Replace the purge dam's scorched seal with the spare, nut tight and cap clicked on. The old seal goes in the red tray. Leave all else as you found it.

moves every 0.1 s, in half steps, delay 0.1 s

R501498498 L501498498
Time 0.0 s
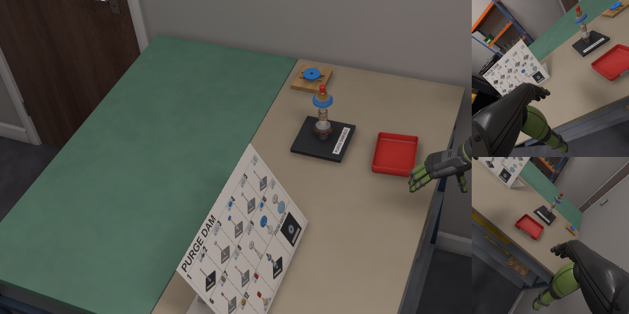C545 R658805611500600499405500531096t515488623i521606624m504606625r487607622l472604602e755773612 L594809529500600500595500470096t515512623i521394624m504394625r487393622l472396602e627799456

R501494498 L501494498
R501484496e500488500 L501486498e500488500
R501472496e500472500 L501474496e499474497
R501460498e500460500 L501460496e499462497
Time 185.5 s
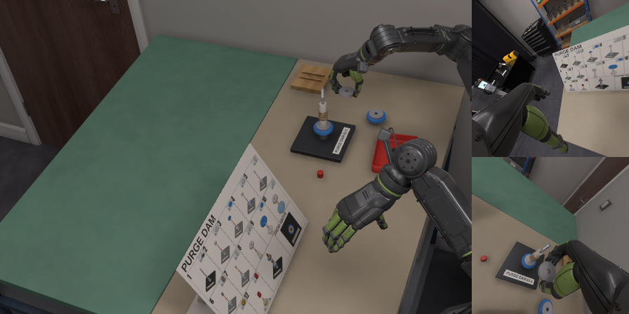C545 R548806628500600500415501553037t515519625i524571626m506571625r490542556l478541551e633790644 L535769466500600500598500522096t515512623i521394624m504394625r487393622l472396602e600760419

R461476525
R460490506
R472498495
R487498494
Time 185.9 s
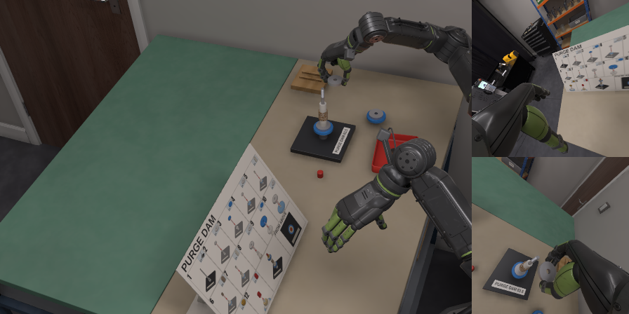C545 R540803631501600500415501553037t515519625i524571626m506571625r490542556l478541551e625790643 L535769466500600500598500522096t515512623i521394624m504394625r487393622l472396602e600760419

hold
hold
R503498499
hold
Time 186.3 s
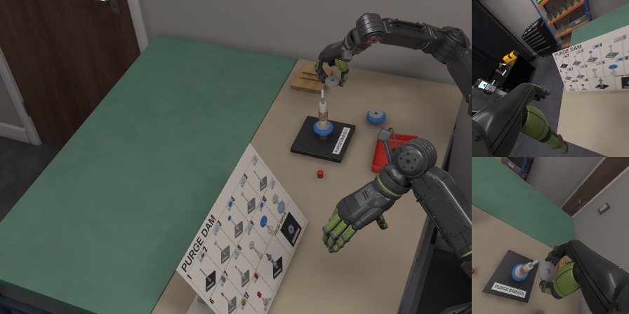C545 R540803631500600500415500553037t515519625i524571626m506571625r490542556l478541551e625790643 L535769466500600500598500522096t515512623i521394624m504394625r487393622l472396602e600759419

hold
R501498496
hold
hold
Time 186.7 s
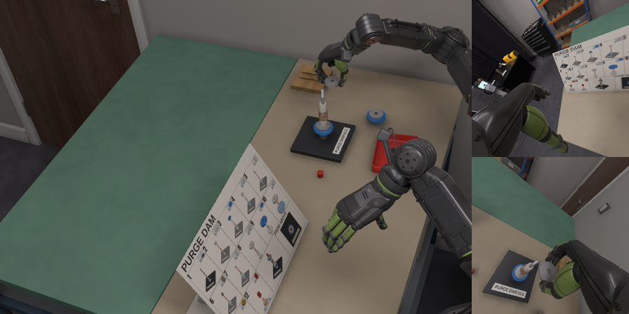C545 R539803631500600500415500553037t515519625i524571626m506571625r490542556l478541551e624790643 L535769466500600500598500522096t515512623i521394624m504394625r487393622l472396602e600760419

R503496499
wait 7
R497498497
R489498495
R482498490
R478498489
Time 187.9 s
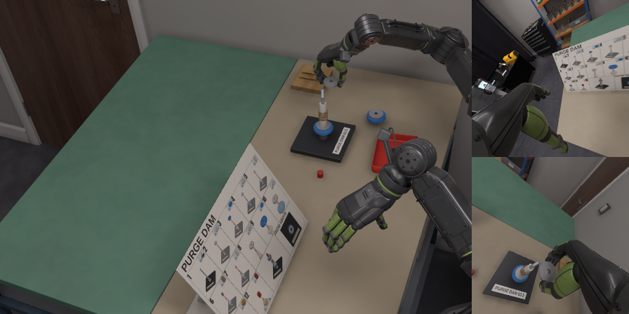C545 R537803630500600500415500553037t515519625i524571626m506571625r490542556l478541551e622790642 L535769466500600500598500522096t515512623i521394624m504394625r487393622l472396602e600760419

R480498490501500503500
R483498493
R489502495
R493504496
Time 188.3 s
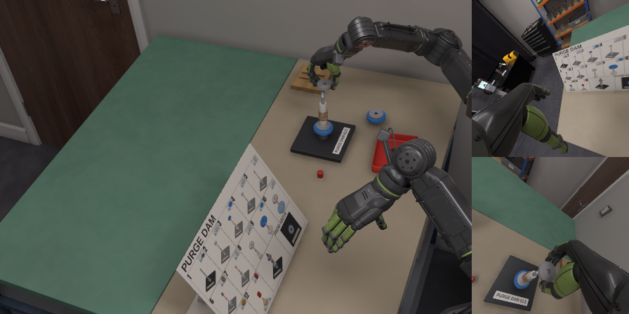C545 R533804628500600500415499553037t515519625i524571626m506571625r490542556l478541551e618790641 L535769466500600500598500522096t515512623i521394624m504394625r487393622l472396602e600760419

R499504496
R501504496
R503506499
R503508499
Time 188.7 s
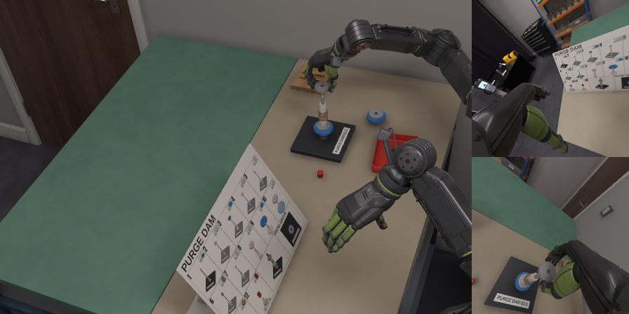C545 R532806628500600500415499553037t515519625i524571626m506571625r490542556l478541551e618790641 L535769466500600500598500522096t515512623i521394624m504394625r487393622l472396602e600759419

hold
hold
hold
hold
hold
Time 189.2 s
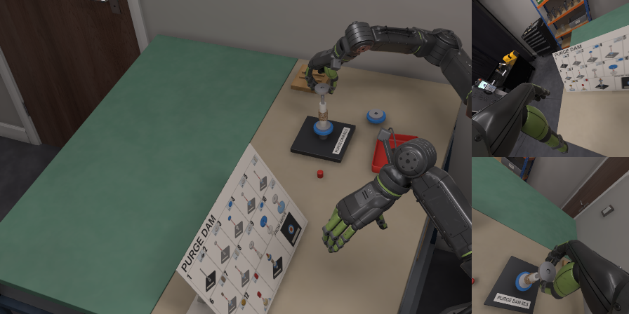C545 R532807628500600500415499553037t515519625i524571626m506571625r490542556l478541551e619790641 L535769466500600500598500522096t515512623i521394624m504394625r487393622l472396602e600760419

R504496499
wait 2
R503496497
hold
R503498499
R503510499
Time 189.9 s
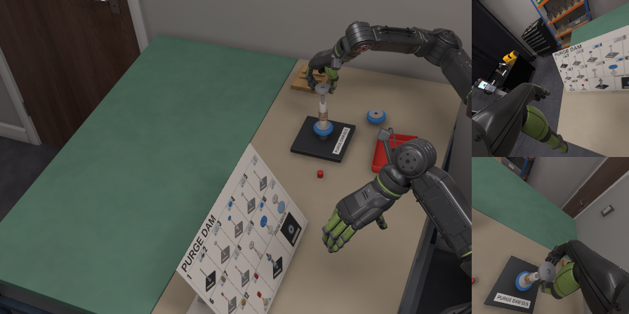C545 R532807628499600500415499553037t515519625i524571626m506571625r490542556l478541551e619790641 L535769466500600500598500522096t515512623i521394624m504394625r487393622l472396602e600760419

R503522499
R503528499
R503526499
R503518499
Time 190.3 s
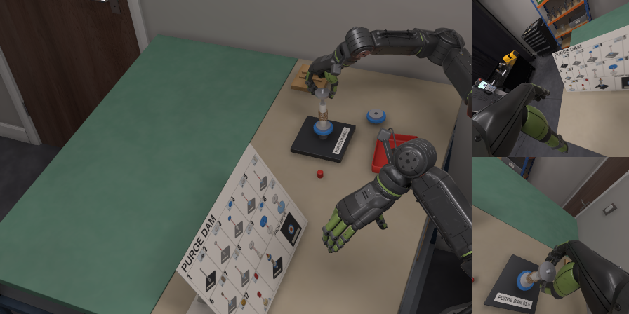C545 R532813628499600500415499553037t515519625i524571626m506571625r490542556l478541551e621790642 L535769466500600500598500522096t515512623i521394624m504394625r487393622l472396602e600760419

R503512499
hold
hold
hold
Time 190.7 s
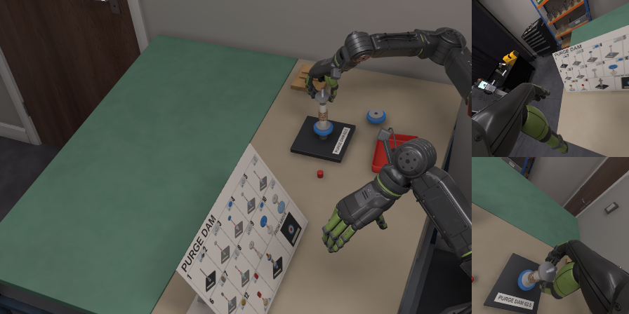C545 R532815628500600500415499553037t515519625i524571626m506571625r490542556l478541551e622790642 L535769466500600500598500522096t515512623i521394624m504394625r487393622l472396602e600760419

R503508497
R505520497
R505522497
R503516499
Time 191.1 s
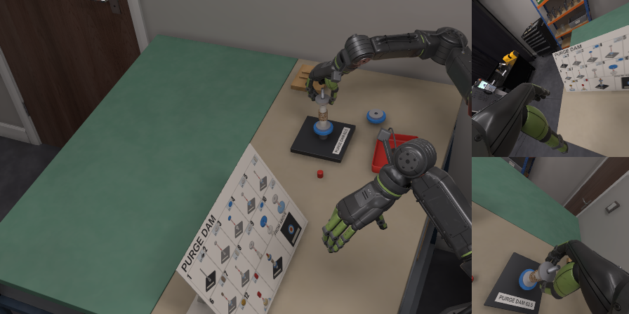C545 R532819628499600500415499553037t515519625i524571626m506571625r490542556l478541551e624790642 L535769466500600500598500522096t515512623i521394624m504394625r487393622l472396602e600760419

R503508499
hold
hold
Rt501509498i499496499m500495498
Rt500503500i500499500m500498500
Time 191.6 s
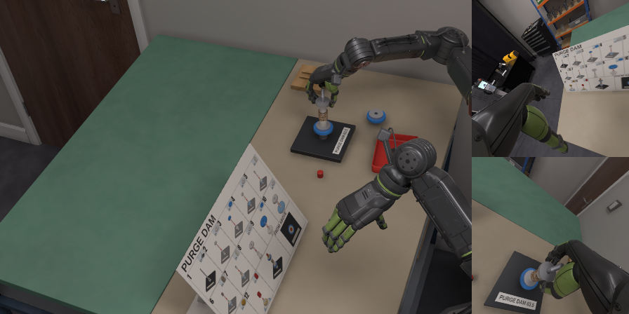C545 R532820628500600500415499553037t515519625i524571626m506571625r490542556l478541551e624790642 L535769466500600500598500522096t515512623i521394624m504394625r487393622l472396602e600760419

Rt500499500i500501500m500501500
R503494497500498500500t500497500i500503500m500503500
R503482497t500495500i500505500m500505500
R503466499500500500500t500485500i500517500m500518500r500500503l500500503
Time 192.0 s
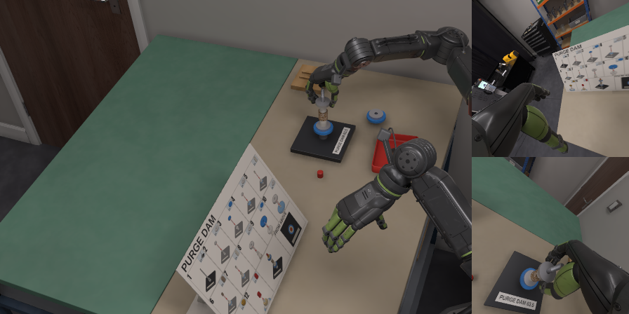C545 R532818628500600500415500553044t515516625i524575626m506574625r490542556l478541551e624790642 L535769466500600500598500522096t515512623i521394624m504394625r487393622l472396602e600760419

R503440499t500483500i500520500m500521500r500499504l500499503
R503420497m500515500r500500505l501498506
R508428500r500500504l500499503
R516450503r500500504l500500503
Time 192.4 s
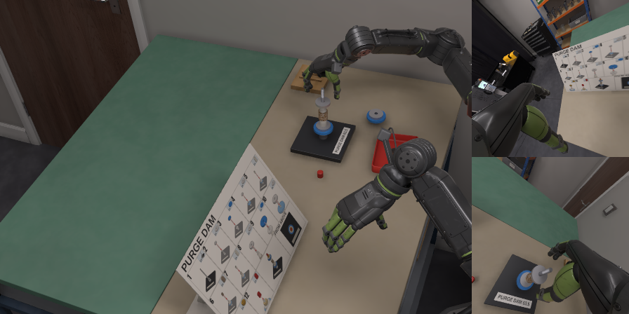C545 R533806628499600500415499553079t515500625i524594626m506594625r490542561l478540556e619790641 L535769466500600500598500522096t515512623i521394624m504394625r487393622l472396602e600760419

R531488510r500500502l500500502
R547522517r500500502
R564548524t500501500e590502513
R573562527r500499501l501500501e605502507
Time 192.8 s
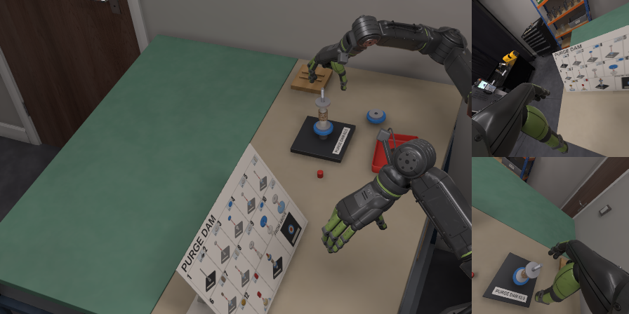C545 R540806631500600501415499553081t515499625i524595626m506594625r490542564l478540558e630789643 L535769466500600500598500522096t515512623i521394624m504394625r487393622l472396602e600760419

R577566528r500499501e607502500
R577568528500502500500e603502492
R575568528r500499501l500499501
R575568528
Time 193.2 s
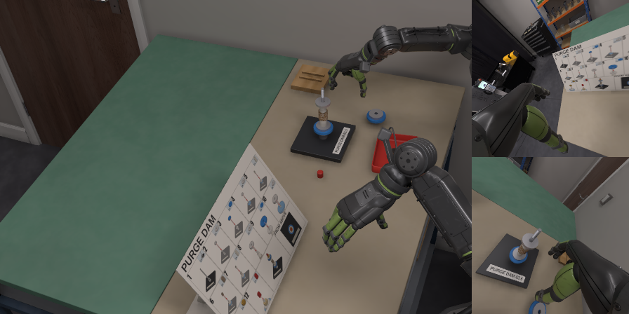C545 R556822638500600500416500554080t515500625i524595626m506594625r490541565l479540559e653790642 L535769466500600500598500522096t515512623i521394624m504394625r487393622l472396602e600759419

R577568528
R575568528
R562572523e563510473
R545574516e541514481
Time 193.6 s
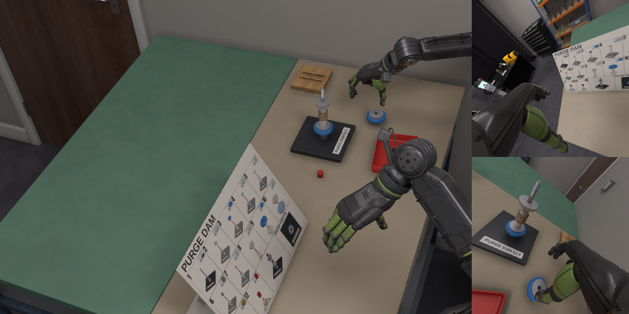C545 R571837644500600500416500554080t515500625i524595626m506594625r490540566l479539560e671791637 L535769466500600500598500522096t515512623i521394624m504394625r487393622l472396602e600759419

R523560507e519510491
R506540502e504506499
R501520498e497504503
Re498504499
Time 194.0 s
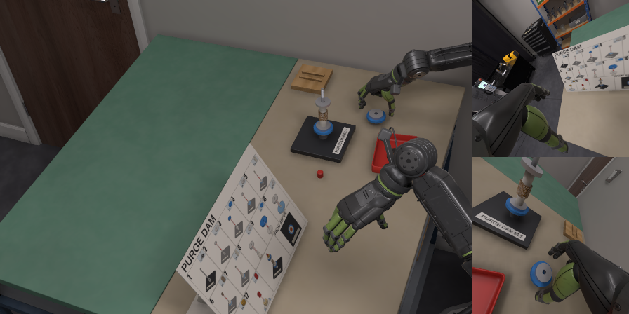C545 R576849646500600500416500554080t515500625i524595626m506594625r490540566l479539560e674792635 L535769466500600500598500522096t515512623i521394624m504394625r487393622l472396602e600760419

hold
hold
hold
hold
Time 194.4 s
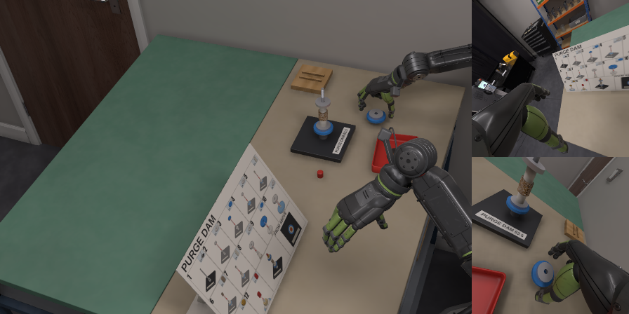C545 R576849646500600500416500554080t515500625i524595626m506594625r490540566l479539560e674793635 L535769466500600500598500522096t515512623i521394624m504394625r487393622l472396602e600759419

hold
hold
R500498500
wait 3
R500504500t500504500i500496500m500495500
R498510499
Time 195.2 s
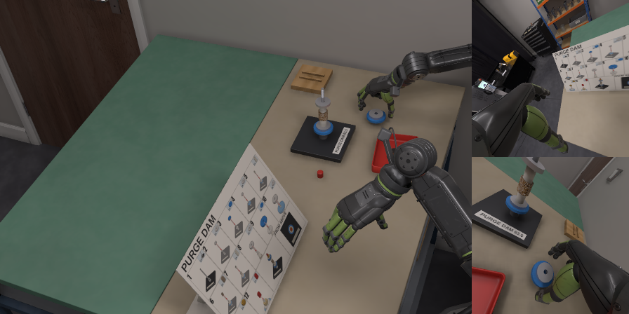C545 R575850646500600500416500554078t515501625i524594626m506593625r490540566l479539560e673793635 L535769466500600500598500522096t515512623i521394624m504394625r487393622l472396602e600759419

R498516499t500504500i500496500m500495500
R501518498t500504500i500496500m500495500
R501514498t500504500i500496500m500495500
R501510498t500504500i500496500m500495500
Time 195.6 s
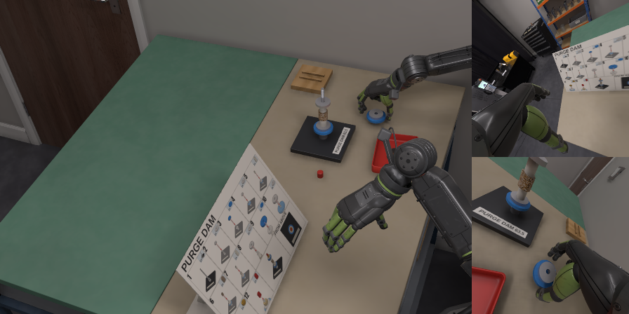C545 R575854647500600500416500554068t515505625i524589626m506587625r490540566l479539560e673793636 L535769466500600500598500522096t515512623i521394624m504394625r487393622l472396602e600759419

Rt500504500i500496500m500495500
Rt500504500i500496500m500495500
Rt500504500i500496500m500495500
Rt500504500i500496500m500495500
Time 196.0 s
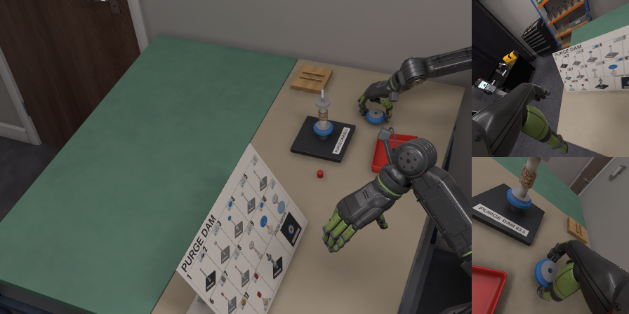C545 R575855647500600500416500554057t515510625i524583626m506580626r490540566l479539560e672793636 L535769466500600500598500522096t515512623i521394624m504394625r487393622l472396602e600759419

Rt500499500i500495500m500499500
Ri500495500
Ri500495500
Rt500503500i500499500m500498500
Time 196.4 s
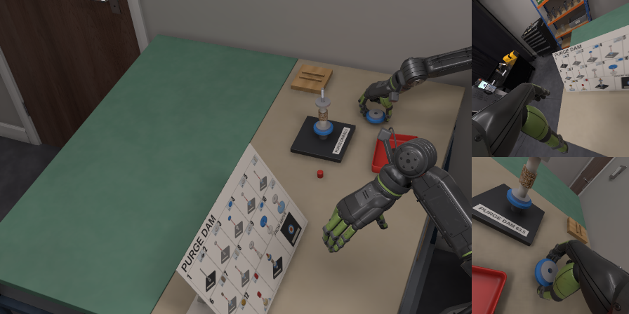C545 R575855647500600500416500554056t515508625i524579626m506579626r490540566l479539560e672794636 L535769466500600500598500522096t515512623i521394624m504394625r487393622l472396602e600759419

Rt500508500i500499500m500496499r500500499l500501499
Rt500513499i499497499m500494498r500500497l501500497
Rt500513499i499495499l501501497
R501496498t501513499i499493499m500493499r500500497
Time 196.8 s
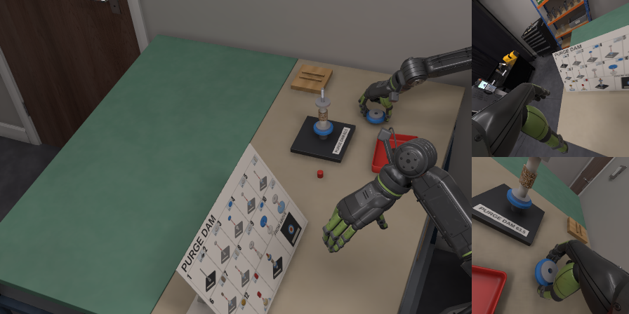C545 R575855647500600500416500554053t515511624i524578625m506578625r490540563l479539557e672794636 L535769466500600500598500522096t515512623i521394624m504394625r487393622l472396602e600759419

R501486498r500500497l501500497
R501472498l500500498
R497448497r500500497l500500498
R488428492r500501497l500500498e492492506
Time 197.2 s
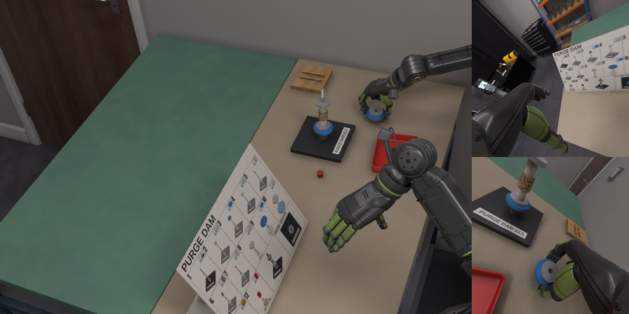C545 R574847646500600500416500554052t516510624i523578625m506578626r490540560l479540554e673792636 L535769466500600500598500522096t515512623i521394624m504394625r487393622l472396602e600759419

R471414487e471494514 Le499498502
R457408484r500501498l500501498e452492521 Le499500502
R449406482e438490525 Le499500502
R446404479e428492524
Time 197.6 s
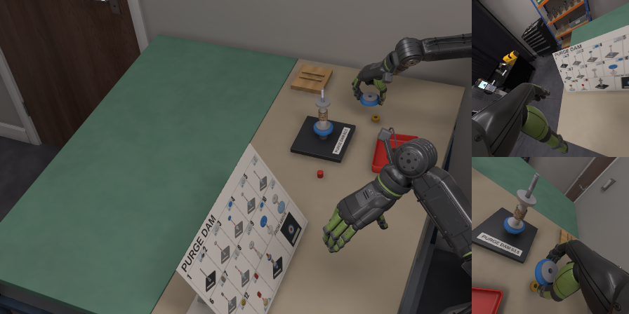C545 R566830644500600500416500554052t516510624i523578625m506578626r490541558l479540552e664790639 L535769466500600500598500522096t515512623i521394624m504394625r487393622l472396602e600759419

R444404478r499501499l500501499e418492523
R446406479e412494519
R446414477
R446424477t500513499r500501499
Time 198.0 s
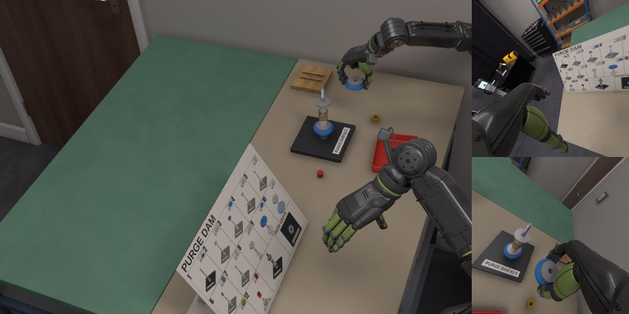C545 R553808638500600500416500554052t516510624i524578625m506578626r490542557l478541551e645789643 L535769466500600500598500522096t515512623i521394624m504394625r487393622l472396602e600759419

R441446473
R442470471
R455488476
R473498485
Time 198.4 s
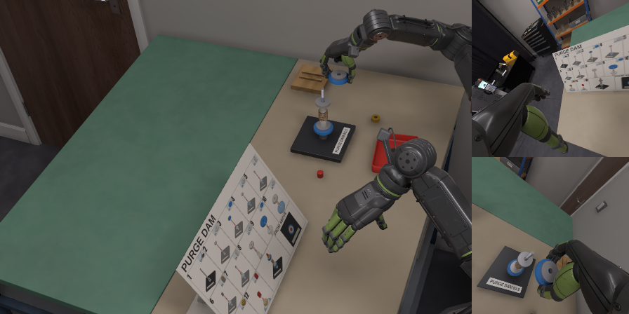C545 R541803633500600500416500554052t515511624i524578625m506578626r490542556l478541551e629789643 L535769466500600500598500522096t515512623i521394624m504394625r487393622l472396602e600759419

R490498493
hold
hold
hold
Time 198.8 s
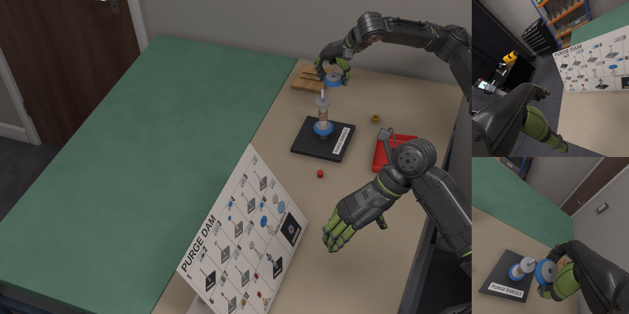C545 R540803633500600500416500554052t515510624i524578625m506578626r490542556l478541551e627789643 L535769466500600500598500522096t515512623i521394624m504394625r487393622l472396602e600759419

hold
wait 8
R497496495
R488496490
R479498485498500499500
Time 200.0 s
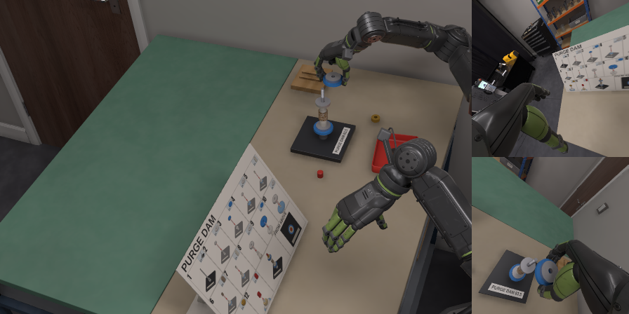C545 R539803632500600500416500554052t515510624i524578625m506578626r490542556l478541551e625789643 L535769466500600500598500522096t515512623i521394624m504394625r487393622l472396602e600759419

R474498482
R474500482
R479502485
R487502490
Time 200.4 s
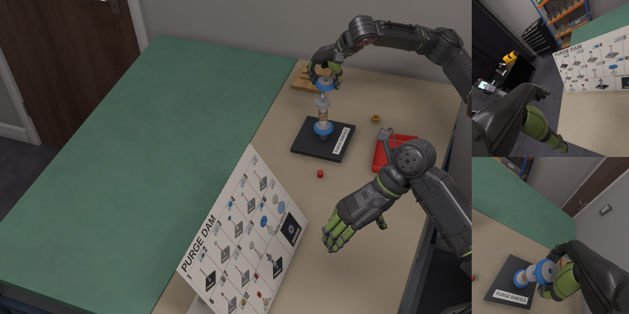C545 R533804628500600500416500554052t515511624i524578625m506578626r490542556l478541551e619789641 L535769466500600500598500522096t515512623i521394624m504394625r487393622l472396602e600759419

R494504494
R499504496
R501504498
R503506499
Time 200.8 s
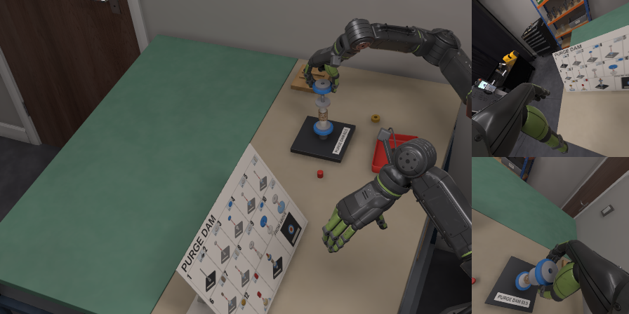C545 R532805628500600500416500554052t515511624i524578625m506578626r490542556l478541551e618789641 L535769466500600500598500522096t515512623i521394624m504394625r487393622l472396602e600759419

R503508499
hold
hold
hold
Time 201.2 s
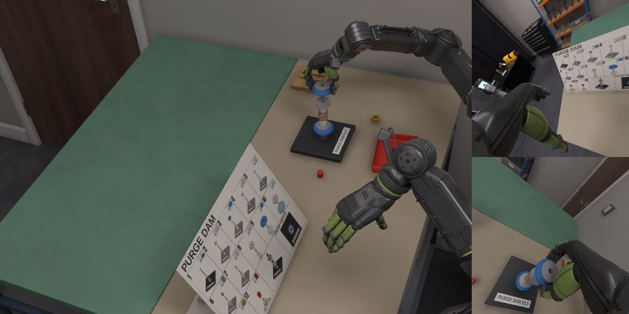C545 R532807628500600500416500554052t515511624i524578625m506578626r490542556l478541551e619789641 L535769466500600500598500522096t515512623i521394624m504394625r487393622l472396602e600759419

hold
R503498497
R505502497
R504506499
R503504499
R503502499
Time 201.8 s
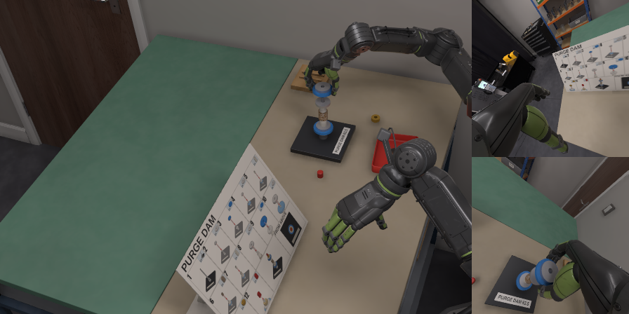C545 R532808628500600500416500554052t515511624i524578625m506578626r490542556l478541551e619789642 L535769466500600500598500522096t515512623i521394624m504394625r487393622l472396602e600759419

hold
hold
hold
R503506499
R503516497
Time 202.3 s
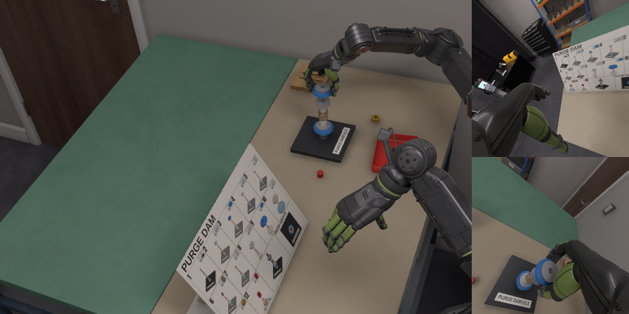C545 R532809628500600500416500554052t515511624i524578625m506578626r490542556l478541551e620789642 L535769466500600500598500522096t515512623i521394624m504394625r487393622l472396602e600759419

R503520497
R503518499
R503514499
R503510499
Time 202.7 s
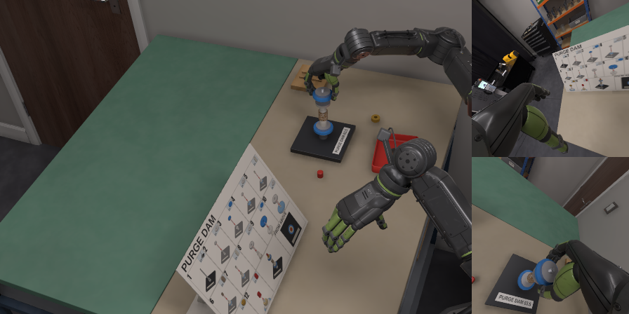C545 R532814628500600500416500554052t515511624i524578625m506578626r490542556l478541551e622789642 L535769466500600500598500522096t515512623i521394624m504394625r487393622l472396602e600759419

hold
hold
hold
R503502497
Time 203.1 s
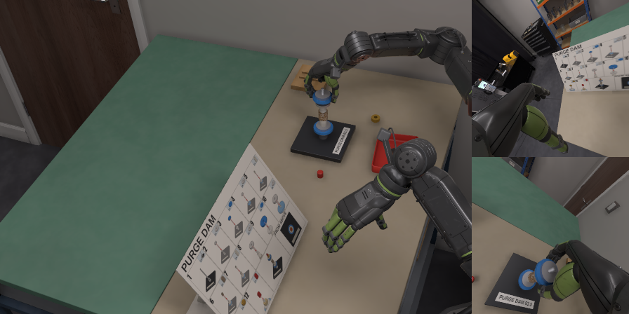C545 R532815628500600499416500554052t515511624i524578625m506578626r490542556l478541551e622789642 L535769466500600500598500522096t515512623i521394624m504394625r487393622l472396602e600759419

R503510497
R504512499
R504510499
hold
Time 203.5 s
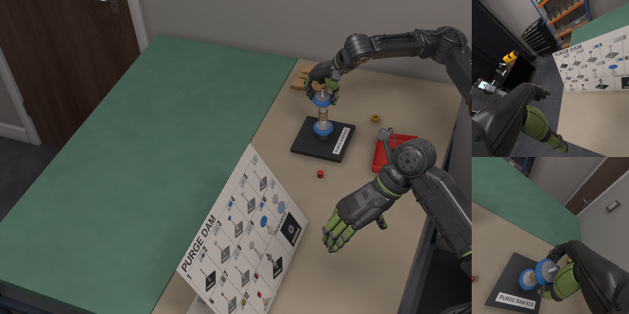C545 R532817628500600499416500554052t515511624i524578625m506578626r490542556l478541551e623789642 L535769466500600500598500522096t515512623i521394624m504394625r487393622l472396602e600759419

R503500497
hold
hold
Rt500506500i500497500m500496499
Rt500499500i500499500m500499500
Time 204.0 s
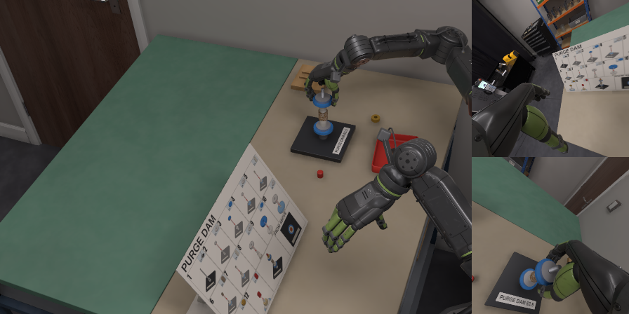C545 R532818628500600499416500554053t515511624i524578625m506578626r490542556l478541551e623789642 L535769466500600500598500522096t515512623i521394624m504394625r487393622l472396602e600759419

R503496499502498501500t500498500i500502500m500502500
R503494499t500496500i500504500m500504500
R503484497t500495500i500508500m500509500r500499502l500499501
R503466497t500497500m500507500r500497503l500499504
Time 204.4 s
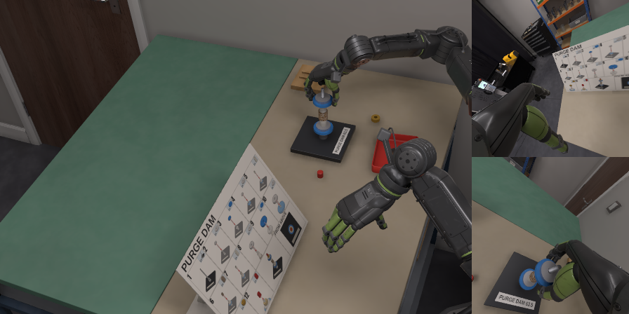C545 R532817628500600500415500553062t515506625i524583626m506583626r490542556l478541551e623789642 L535769466500600500598500522096t515512623i521394624m504394625r487393622l472396602e600759419

R503442499t499500500r500498506l500499503
R504426499t500502500i500501500r500499504l501499505
R510436501r500500503l501499504
R519460506r500500502l501499504
